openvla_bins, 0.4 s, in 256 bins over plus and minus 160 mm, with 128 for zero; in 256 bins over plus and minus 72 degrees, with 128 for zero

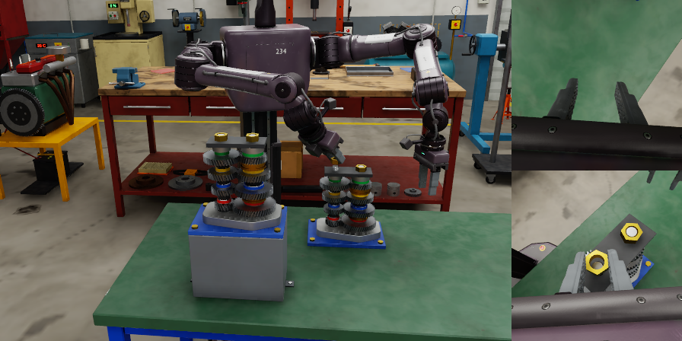R 225 -37 1397, 55 49 68, 65 26 -71, 26. L 500 49 1449, 2 93 36, -20 -35 92, 46. Base. Camera 719, -2 -93 -36

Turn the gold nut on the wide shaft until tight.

126 129 129 128 128 128 0 126 128 128 128 128 128 106 128 128 128
